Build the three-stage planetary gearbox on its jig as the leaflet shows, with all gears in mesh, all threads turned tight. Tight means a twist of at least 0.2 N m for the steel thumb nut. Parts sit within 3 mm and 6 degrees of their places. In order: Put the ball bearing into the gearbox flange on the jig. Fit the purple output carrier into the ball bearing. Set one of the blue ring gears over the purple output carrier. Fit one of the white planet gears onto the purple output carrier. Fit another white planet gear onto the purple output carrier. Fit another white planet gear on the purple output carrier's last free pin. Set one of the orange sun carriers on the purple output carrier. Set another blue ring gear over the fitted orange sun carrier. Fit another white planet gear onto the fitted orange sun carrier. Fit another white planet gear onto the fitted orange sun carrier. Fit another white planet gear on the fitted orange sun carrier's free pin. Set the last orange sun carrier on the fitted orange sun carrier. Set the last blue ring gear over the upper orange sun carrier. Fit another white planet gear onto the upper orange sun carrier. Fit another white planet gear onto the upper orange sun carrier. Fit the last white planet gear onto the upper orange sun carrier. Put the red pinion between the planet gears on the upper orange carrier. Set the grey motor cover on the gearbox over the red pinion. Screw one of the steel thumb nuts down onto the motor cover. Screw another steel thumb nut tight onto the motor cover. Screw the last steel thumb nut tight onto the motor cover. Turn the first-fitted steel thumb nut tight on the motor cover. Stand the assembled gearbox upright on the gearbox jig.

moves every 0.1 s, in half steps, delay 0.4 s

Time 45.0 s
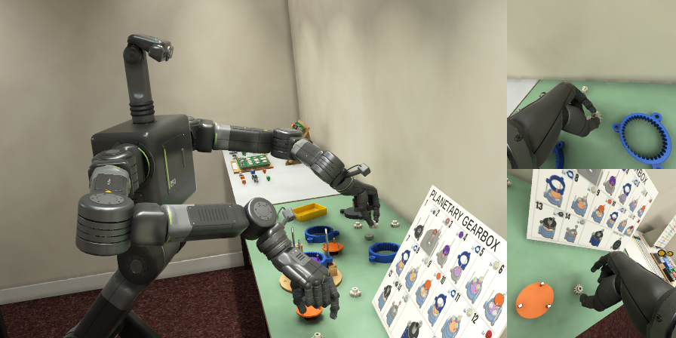C515 R517641494503600498581496441030t515518624i515583626m507543575r490540566l479540559e427574472 L569639608519598488427506432003t515467624i516443625m507456567r490459560l478459554e518590671

R497504503t500503499i500495499m500500499r500500499 L421460429500560500500t501495498i501506498e505476489
Rt500501500i500499500r500500501 L425460425500560503500e507478479
Rr500500501 L428462419500558503500t501496499i501505499m500500501r500500501l500501501e508480469
L430462417500556500500t500497499i500503499e509478462
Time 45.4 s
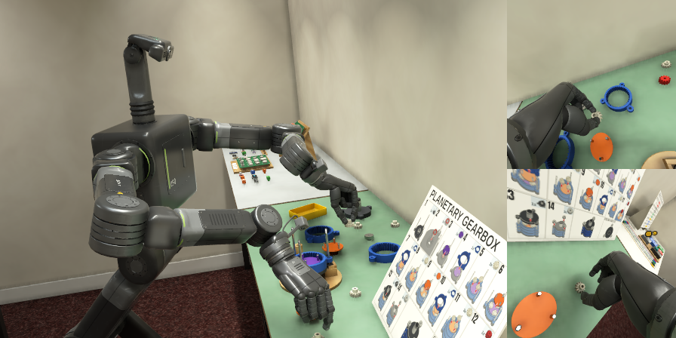C515 R517646493504600496567494426022t515521624i515572626m507543575r490540566l479540559e433576474 L551631596512598482406505467003t515467624i516443625m507455565r490458558l478459553e518587675

R500496503 L430468411500554500500m500501502r500501502
L429482410500552500500l500500501
L436514416499546501500
L448544430499540501500
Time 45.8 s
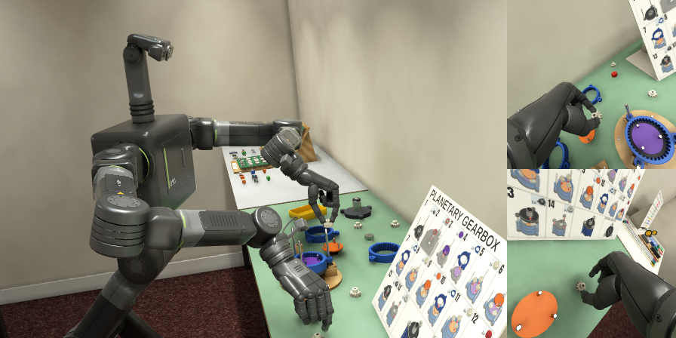C515 R517647493504600496567494426020t515522624i515571626m507543574r490540566l479540559e433576474 L535623580503598480400505507003t516467624i516443625m507455566r490458558l478459553e519583671

L467560457499528501500e495532476
L484560482499518499500e494528494
L496542499499508499500t501495499i501505498l501500500
L497522503t501496500i501504499
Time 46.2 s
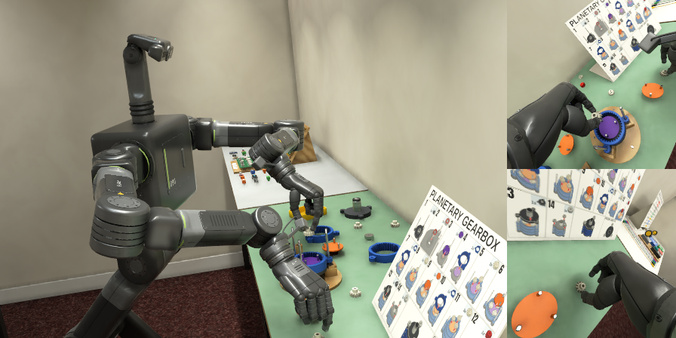C515 R517647493504600496568494426020t515522624i515571626m507543574r490540567l479540559e433576474 L521623562496598481409504541003t515467624i516443625m507456567r490459560l478459554e520581660

Lm500500501
Lt500496499
Ll500500501
hold
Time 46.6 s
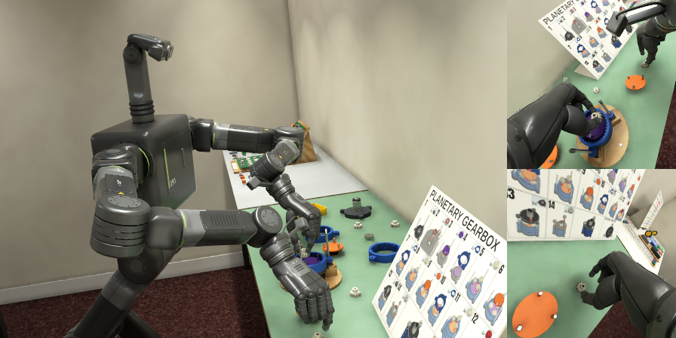C515 R517646493504600496568494426020t515522624i515571626m507543574r490540567l479540559e433576474 L518633558494598481414505551003t515467624i516443625m507456567r490459560l478459554e519587657

hold
hold
hold
hold
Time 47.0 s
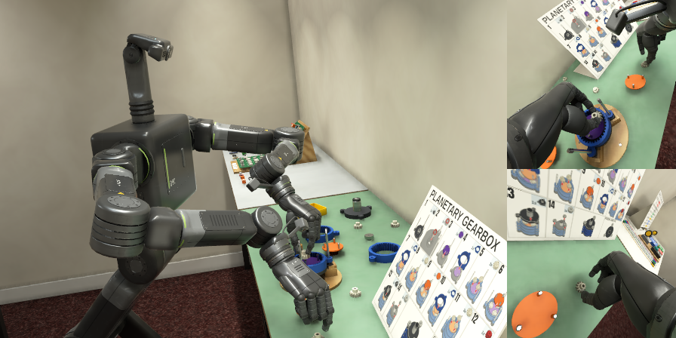C515 R517647493504600496568494426020t515522624i515571626m507543574r490540567l479540559e433576474 L518634557494598481414505551003t515467624i516443625m507456568r490459560l479459555e519588657

L500500503503502500500
L501504501504504498500
L501508501504504498500
L499510501
L497510503
L497508503
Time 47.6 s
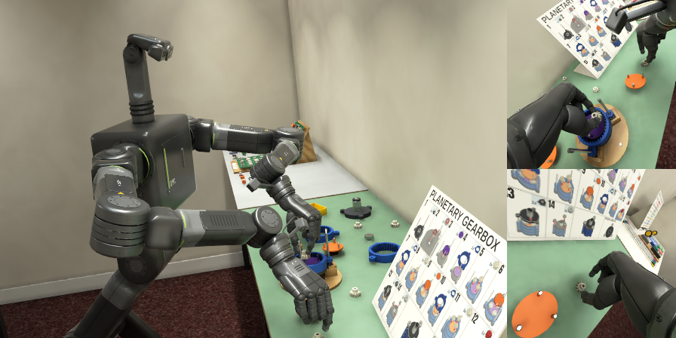C515 R517647493504600496568494426020t515522624i515571626m507543574r490540567l479540559e433576474 L518634558494598482415504552003t515467624i516443625m507456568r490459560l478459555e519588657

L500510503
L500512503
L500510503
L499508501
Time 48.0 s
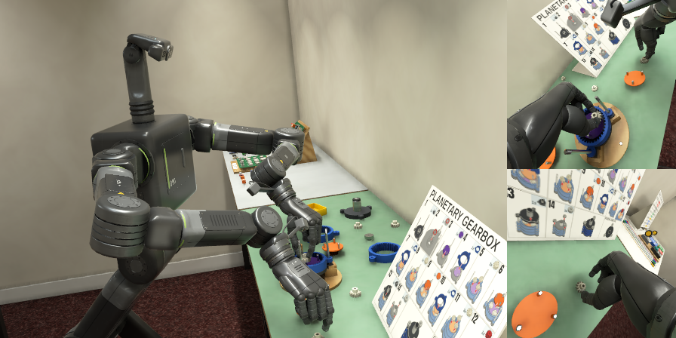C515 R517647493504600496568494426020t515522624i515571626m507543574r490540567l479540559e433576474 L518637558494598484415504553003t515467624i516443625m507456568r490459560l478459555e518588657

L500506503
hold
hold
Lt500495499i500505498m500500499l501500499
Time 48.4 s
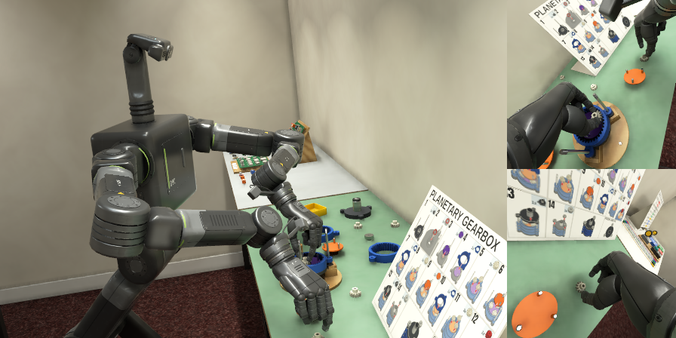C515 R517647493504600496568494426020t515522624i515571626m507543574r490540567l479540559e433576474 L519639557494598483415504553003t516467624i516443625m507456568r490459560l478459555e518590657

Lt500494499i500506498r500500499
Li501507498m500499498r500499498l500500498
Lt500493498m500499498
Lr500499498
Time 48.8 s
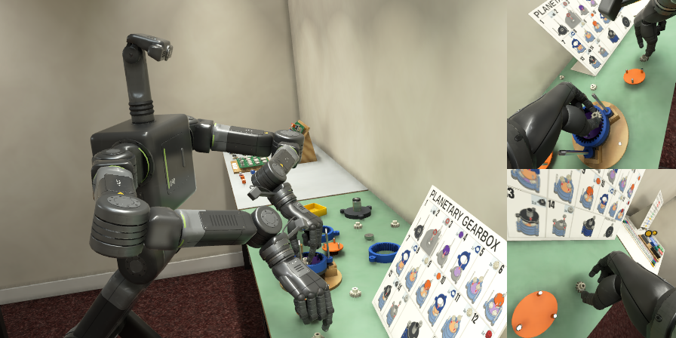C515 R517647493504600496568494426020t515522624i515571626m507543574r490540567l479540559e433576474 L518639557494598483415504553003t516467624i516443625m507456568r490459560l478459555e518590657

Lm500500498
hold
R499504501t500505500i500494500 L499502504t500497499i500503499m500500499
R499518501 Lt500500501i499500500m500500501r500500501
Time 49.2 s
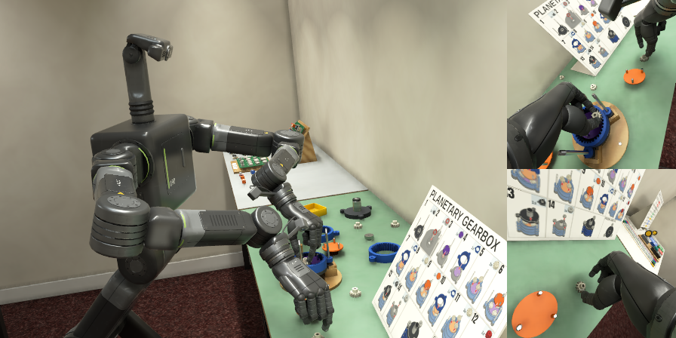C515 R517647493504600496568494426020t515522624i515571626m507543574r490540567l479540559e433576474 L519639557494598483415504553003t516467624i516443625m507455566r490458558l478459553e518590657

R499526501i500494500 Lt500501500i500499500
R500524503t500504500i500494500 Lt500502500i500498500
R501516501t499504500i500494500 Lt500503500i500497500
R499508501t500504500i501494500 Lt500504500i500496500
R499502501t500504500i501493500 L499494504t498510500i499488500m500501503r500500502l500500502
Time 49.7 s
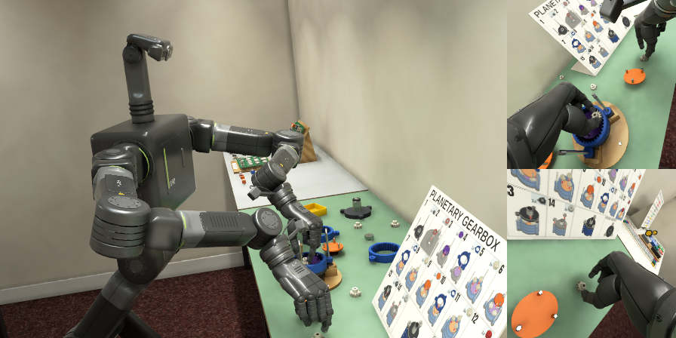C515 R517648493504600496568494426015t515526624i515567626m507543574r490540567l479540559e433577474 L518639557494598483415504553003t516468624i516443625m507455565r490458558l478459553e518590657

Rt500504500i501494500 L499478501i499489500m500501505r500500503
Rt500505500i500495500 L499458504500504500500t499505500m500499504r500499503l501502503
Rt500505500i500499499 L502436507501510499500m499499503r500502504l501502503e510458510
Rt501504499i501493498r500500499 L513418524501520499500m499500502l501501503e512440534
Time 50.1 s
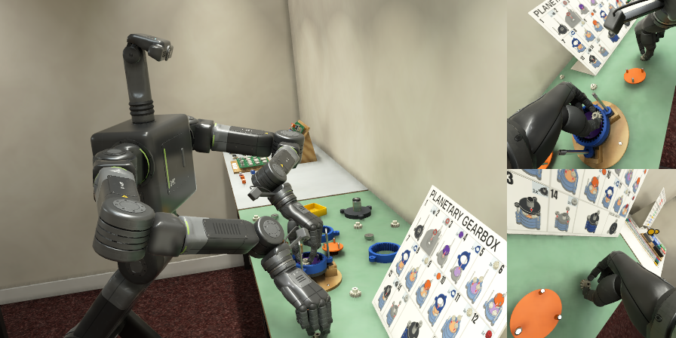C515 R517652493504600496568494426008t515530624i515561626m507543574r490540567l479540559e434578474 L519639558494598484415504553006t517469624i516441625m507455566r490458559l478459553e518590657

Rt501507497i502489496m500500497r500500497l500500498 L526406548503528497500m500500502r500502503
L540418577503534497500m500500502r500500502l500500502
R499494504t501508498i502489497m500500497r500500497l501500497 L550450598503540497500m500500502r500500502
R499488504m500500497r500500497 L556486609503542497500
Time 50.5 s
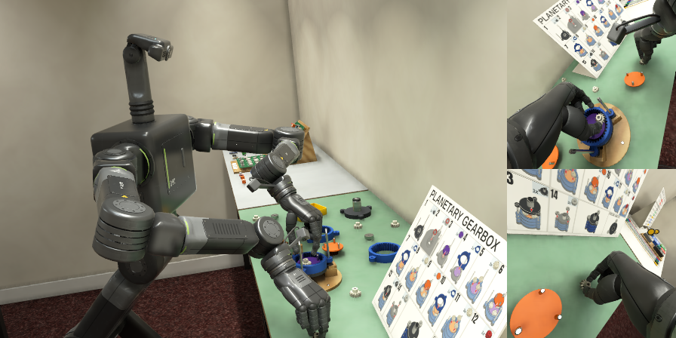C515 R517652493504600496568494426003t515533625i516557627m507543574r490540567l479540559e434578474 L519632558494599484417504555020t515478624i515429625m507455570r490458562l479461556e519586658

R499480501500500500500i501491497m500500497r500500497l501501498 L560508611503546494500
R499482499m500500497r500500497l500500498 L559524609503548494500m500501501
R499488499 L557530608501548493500
Rm500500497r500501497l500500498 L556532606501548493500
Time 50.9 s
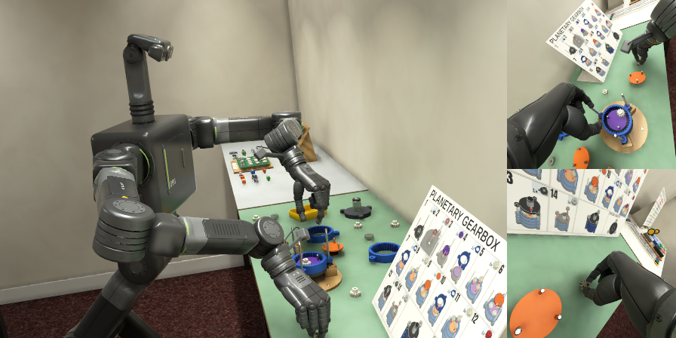C515 R517652493504600496568495426003t515532624i516555626m507543571r490540564l479540557e434579474 L526618571493599488432504573020t515477624i515429625m506456573r490460565l479461559e519576675

L556534609501550493500e471518550
L556534609501550493500e475518537
Rm500501499r500501499l500501499 L556534609501548493500e481520526
L556536609501546493500e488522513
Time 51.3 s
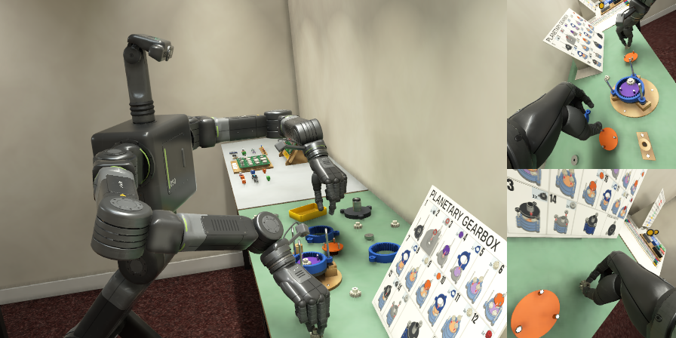C515 R517650493504600496568495427003t515532625i516555626m507544568r490540560l479540555e433578474 L538621593493599492458505591020t515477624i515429625m506457574r490460566l479461559e513578695

L555538608500544494500e494522503
R499498501i501492498r500501499 L554542605498540493500e501520493
L551548597500534494500e505522483
L540550577500526494500e509518479
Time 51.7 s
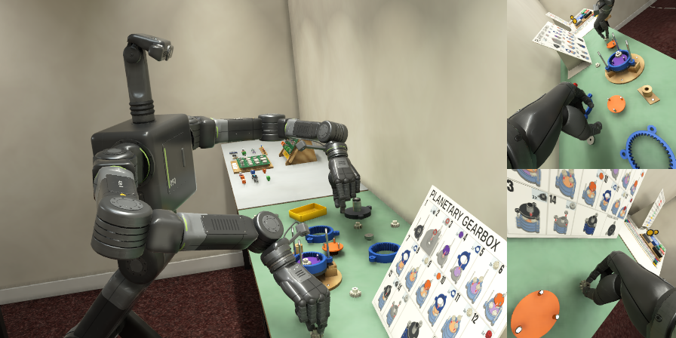C515 R517649493504600496568495426003t515532625i516555626m507544565r490541558l478540553e434577474 L551628615495600494490505599020t515477624i515429625m506457574r490460566l479461559e507582704

L525552552500518497500
L513542529500512497500
L506526511
L501510501
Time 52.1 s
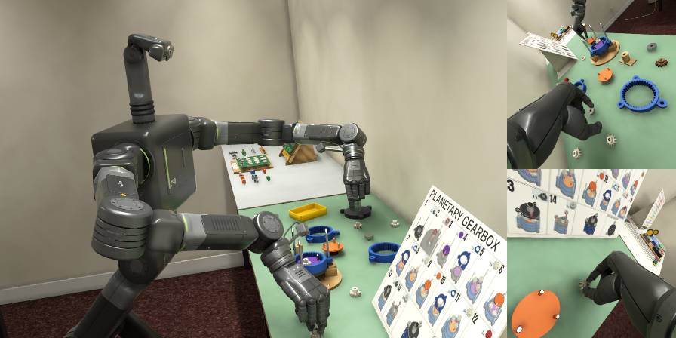C515 R517650493504600496568495426003t515532625i516556626m507545565r490542557l478541553e434578474 L562637636497600494518506598020t515477624i515429625m506457574r490460566l479461559e507586703

hold
hold
L499498501
hold
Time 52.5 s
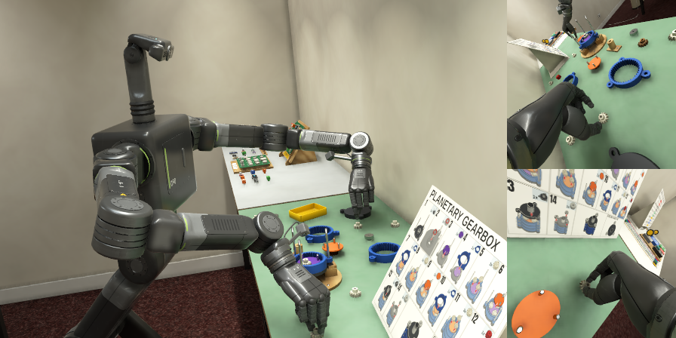C515 R517650493503600496568495426003t515532625i516555626m507545565r490542557l478541552e434578474 L566646644498600494527506596020t515477624i515429625m506457574r490460566l479461559e508590700

hold
hold
R497498500
hold
R499498499
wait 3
R500482506
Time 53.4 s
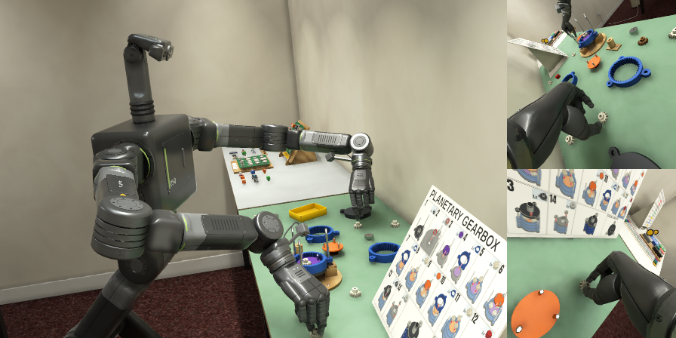C515 R517650493504600496568495426003t515532625i516555626m507545565r490542557l478541552e433578474 L566647643498600494527506596020t515477624i515429625m506457574r490460566l479461559e508590700

R505466515
R519458541500498500500
R532462567500496500500
R546464591500494500500
R549462602500494500500e590488539
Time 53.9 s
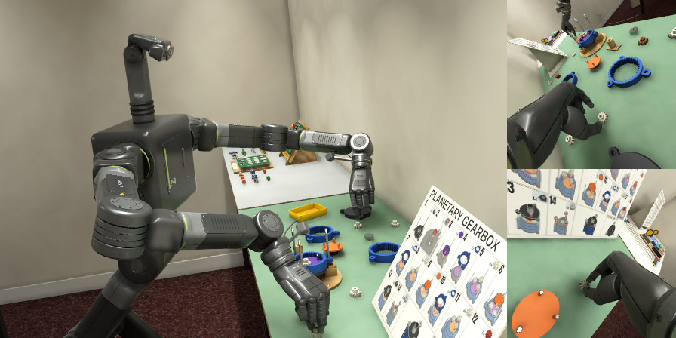C515 R517648493503600496567495426003t515532625i516555626m507545565r490542557l478541552e433577474 L566647643498600495527506596020t515477624i515429625m506457574r490460566l479461559e508590700

R543462611500492500500
R533464615500492500500
R521464620500492500500
R510464620500492500500
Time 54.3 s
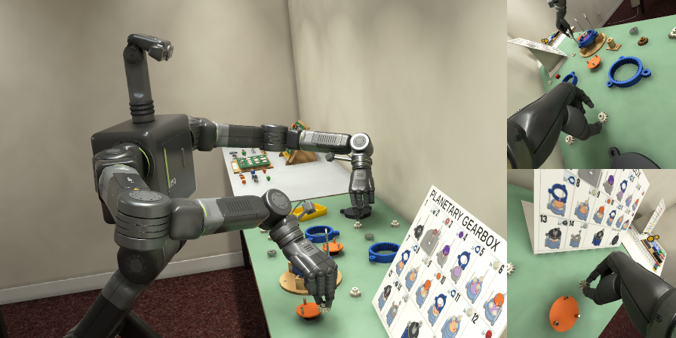C515 R524641507504600496570495428003t515532625i516555626m507545565r490542557l478541552e443576477 L566647643498600495527506596020t515477624i515429625m506457574r490460566l479461559e508590700

R495466617500492500500
R484468618500492500500
R477476614500494500500
R477490602500496500500
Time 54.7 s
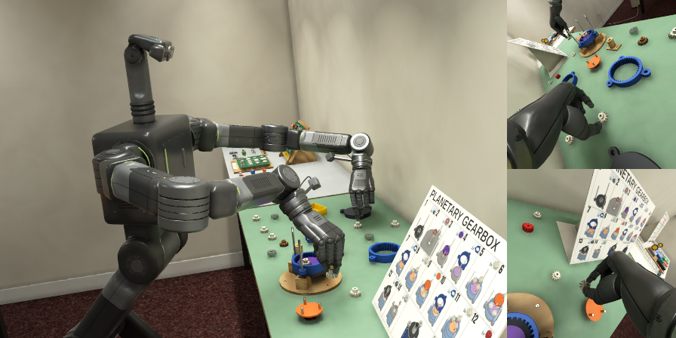C515 R531633531504600496573495432003t515532625i516555626m507545565r490542557l478541552e460574487 L566647644498600494527506596020t515477624i515429625m506457574r490460566l479461559e508590700

R482512574500496500500
R488530544
R493530516
R496518504
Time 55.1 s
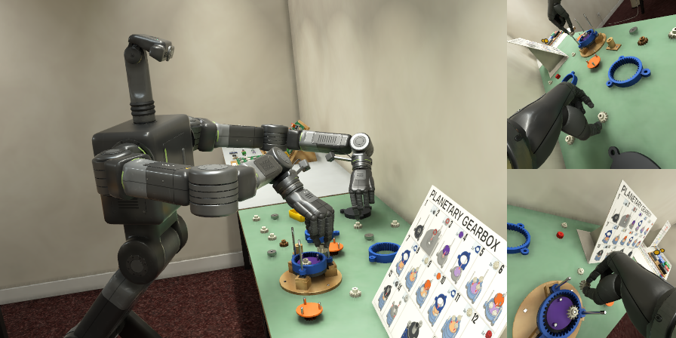C515 R529628555504600496576494436003t515532625i516555626m507545565r490542557l478541552e474572499 L566647644498600494527506596020t515477624i515429625m506457574r490460566l479461559e508590700

hold
hold
hold
hold
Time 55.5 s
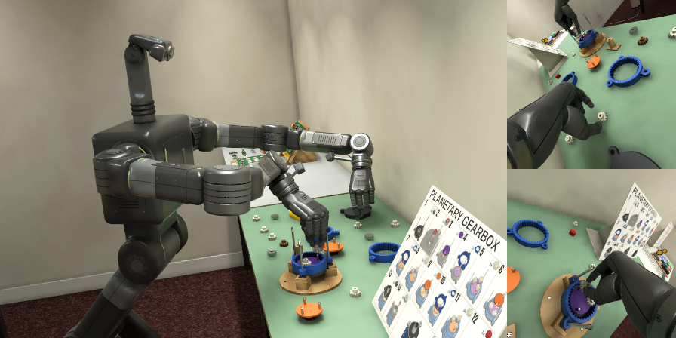C515 R527633563504600496577494437003t515532625i516555626m507545565r490542557l478541552e480575507 L566647644498600494527506596020t515477624i515429625m506457574r490460566l479461559e508590700

hold
Rt500509498i502491497
hold
hold
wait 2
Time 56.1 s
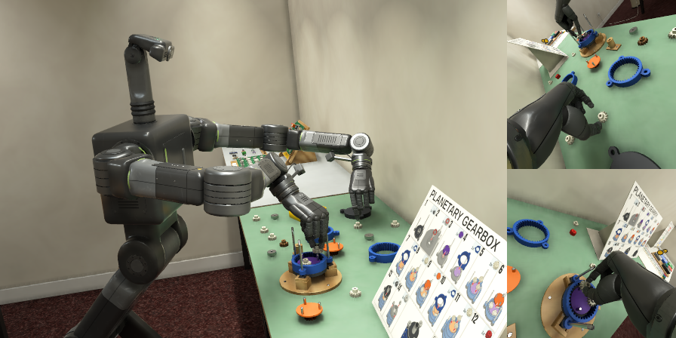C515 R527634563504600496577494437003t515532625i516555626m507545565r490542557l478541552e480576507 L566647644498600494527506596020t515477624i515429625m506457574r490460566l479461559e508590700

R497498497
hold
R497498497
Rt502509497
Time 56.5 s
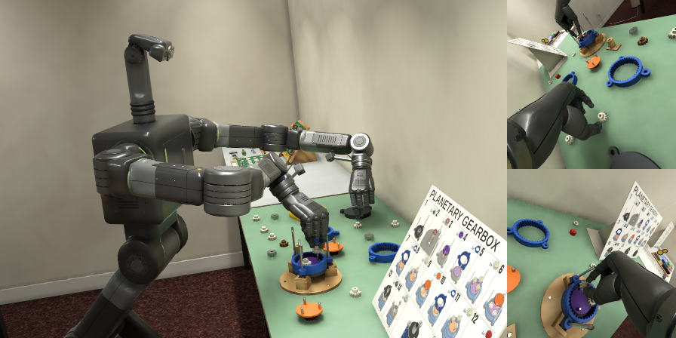C515 R527634563504600496577494437003t514532625i517555626m507545565r490542557l478541552e480576507 L566647644498600494527506596020t515477624i515429625m506457574r490460566l479461559e508590700

hold
hold
R497498497500506500500e504494507
R496498499499514501500e510490515
R496498499499518501500e512488517
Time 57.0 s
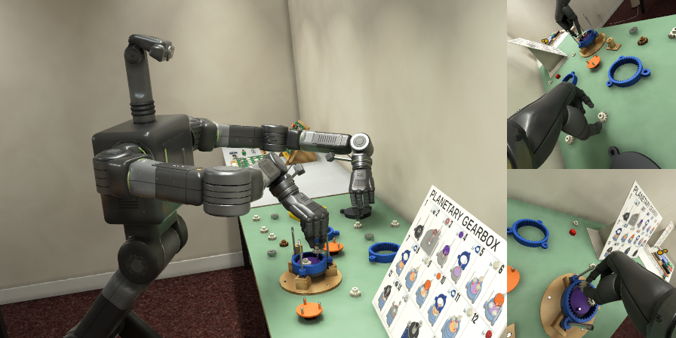C515 R527634563504600496577494437003t514532625i517555626m507545565r490542557l478541552e479576506 L566647644498600494527506596020t515477624i515429625m506457574r490460566l479461559e508590700

R497500500500518503500e512486517
R497502497
R499504499500504500500e506484508
R499506499e504484507
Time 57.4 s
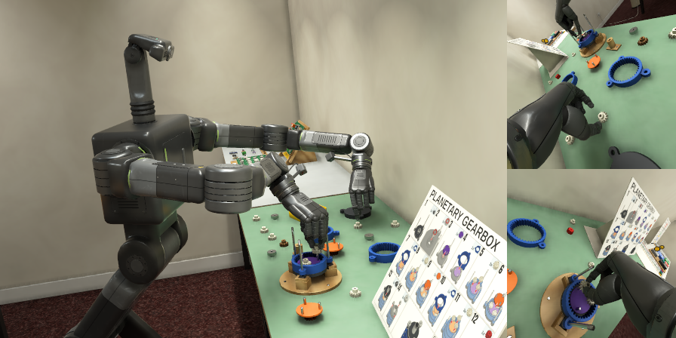C515 R526634563503600495574495432003t515532624i517555626m507545565r490542557l478541552e480575508 L566647644498600494527506596020t515477624i515429625m506457574r490460566l479461559e508590700

R499510499e504484507
R496510499e502496504
R497510497
R499510499
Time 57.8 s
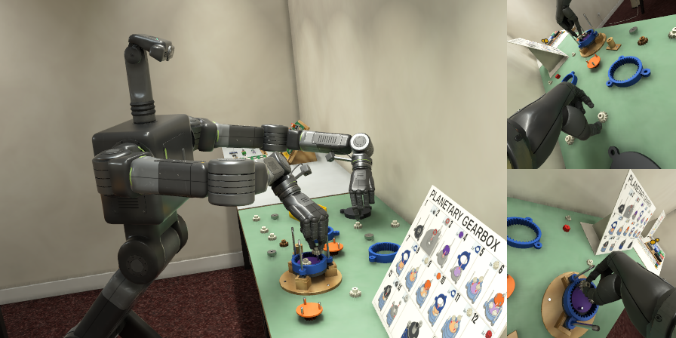C515 R526635563502600495569495428003t515532624i517555626m507545565r490542557l478541552e482572510 L566647644498600494527506596020t515477624i515429625m506457574r490460566l479461559e508590700

R499512499
R497512500t503509498
R496510499
R497506497
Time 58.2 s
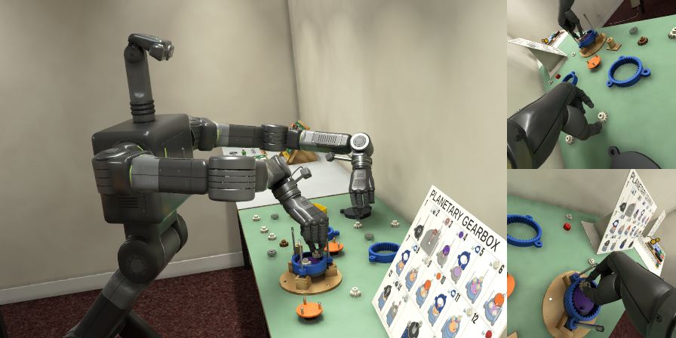C515 R526637563502600495569495428003t515532624i517555626m507545565r490542557l478541552e482571511 L566647644498600494527506596020t515477624i515429625m506457574r490460566l479461559e508590700

R497504497
hold
hold
Rt501505499i500496499 L496512499t500495500i500505500
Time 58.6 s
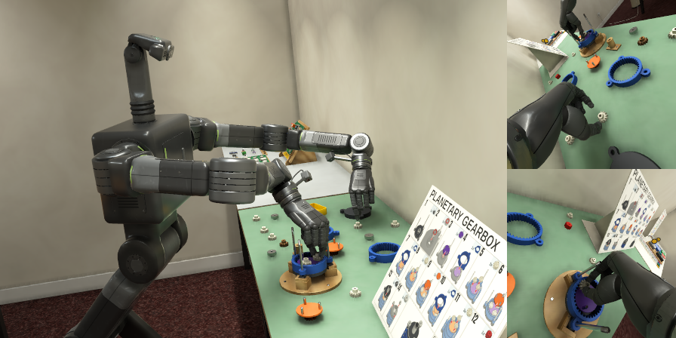C515 R526639563502600495569495428003t516532625i517555626m507545565r490542557l478541552e482572511 L566647644498600494527506596020t515477624i515429625m506457574r490460566l479461559e508590700

R497502497t501500500i500500501 L493524499
Rt500499500i500501500 L492528500t500495500i500505500
Rt500498500i500501500 L496520499501500499500t500495500i500505500
Rt500497500i500502499 L497512500t499496500i500505500
R496500499t500497500i500505500 L499504499t499496500i500505500
R496490499t500491500i499516499m500499503r500499502l500499502 L499500499t499496500i500506500
